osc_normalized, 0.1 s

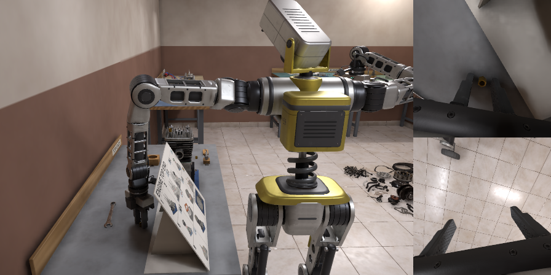R 400 -339 1141, 1 0 -100, 87 50 1, 100. L 14 557 776, 0 0 -100, -71 -71 0, 32. Base. Camera -977 339 1431, 95 -2 -32, -2 -100 0

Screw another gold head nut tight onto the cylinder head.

[0.000, 0.000, 0.000, 0.000, 0.000, 0.000, -0.81, 0.000, 0.000, 0.000, 0.000, 0.000, 0.000, 0.95, 0.000, 0.000, 0.000]
